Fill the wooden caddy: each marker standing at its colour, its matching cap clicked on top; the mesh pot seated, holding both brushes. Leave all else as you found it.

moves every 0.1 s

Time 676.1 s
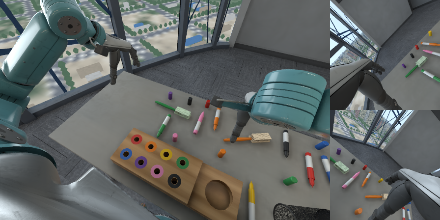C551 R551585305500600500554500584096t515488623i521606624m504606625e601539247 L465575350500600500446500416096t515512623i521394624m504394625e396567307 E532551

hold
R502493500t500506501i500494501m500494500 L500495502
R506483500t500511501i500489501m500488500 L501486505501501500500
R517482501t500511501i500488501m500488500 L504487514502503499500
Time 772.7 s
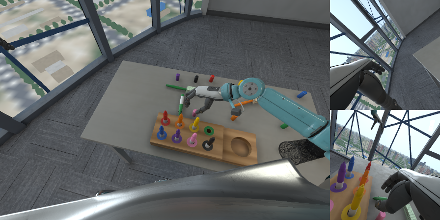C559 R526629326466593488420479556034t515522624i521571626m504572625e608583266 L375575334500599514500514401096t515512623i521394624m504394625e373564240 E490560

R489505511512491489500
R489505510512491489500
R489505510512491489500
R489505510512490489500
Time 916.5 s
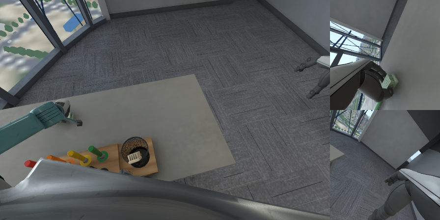C559 R621598334500599514501486599096t515491624i521603625m504602625e630545232 L385647326460591493518500402024t515471623i521432625m504432625e376575245 E510560

Lt501488497
Lt501487497i499510498
Li500509498
L500498500
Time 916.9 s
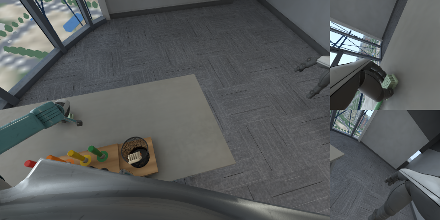C559 R621598334500599514501486599096t515491624i521603625m504602625e630545232 L385647326460591493518500402024t515471624i521433625m504433625e376575245 E510560

L501488500499501498500
L505477500498502496500
L514470500496505493500
L524469499494507489500e485468510
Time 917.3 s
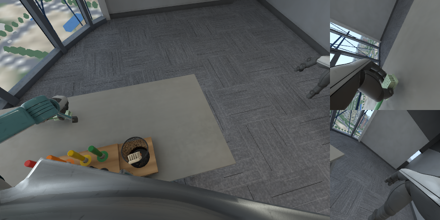C559 R621598334500599514501486599096t515491624i521603625m504602625e631545232 L388639325465593491515496401024t515471624i521433625m504433625e372568246 E510560

L529470499493509486500
L531471499493510485500
L532471499493510485500
L532472499493509485500
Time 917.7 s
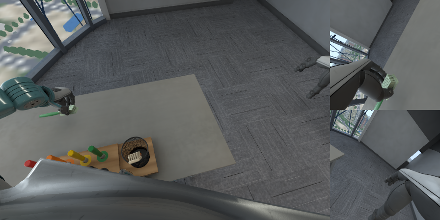C559 R621598334500599514501486599096t515491624i521603625m504602625e630545232 L401627325483597485499485401024t515471624i521433625m504433625e367555251 E510560

L531473498492509485500
L531473497492510485500
L530473496493510485500
L530474494493509485500
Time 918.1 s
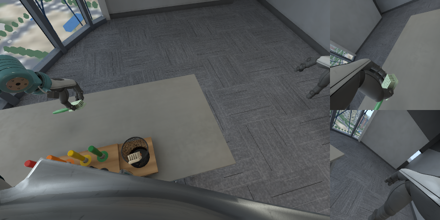C559 R621598334500599514501486599096t515491624i521603625m504602625e630545232 L415615323501597476481476405024t515471624i521433625m504433625e365546255 E510560

L530475492493509485500
L530475491492510485500
L530476488492510485500
L529477486492509485500e501500504
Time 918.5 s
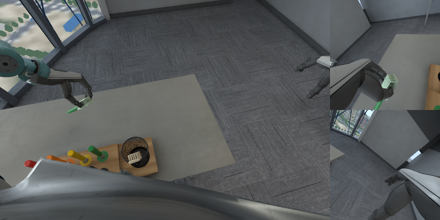C559 R621598334500599514501486599096t515491624i521603625m504602625e630545232 L428604318517592464462473412024t515471624i521433625m504433625e365541259 E510560

L528478483492509485500e502516500
L528478482493510485500
L529479480493510485500
L529480479492510485500
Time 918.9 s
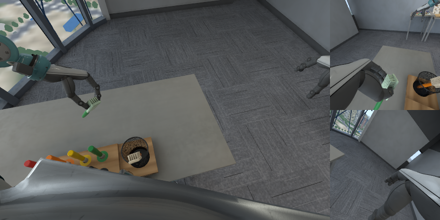C559 R621597334500599514501486599096t515491624i521603625m504602625e631545232 L441594310530582452444474421024t515471624i521433625m504433625e366547259 E510560

L528480478492509485500
L528480478493509485500
L528480478493510485500
L529480478492510485500
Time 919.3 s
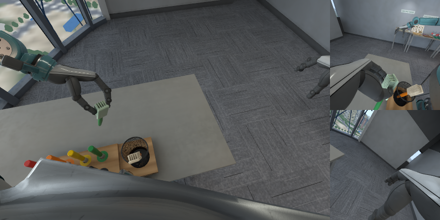C559 R621597334500599514501486599096t515491624i521603625m504602625e631545232 L453585300538569438429480433024t515471624i521433625m504433625e369555261 E510560

L529481479492509485500
L529481479492509485500
L528481479493509486500
L525484481494508487500
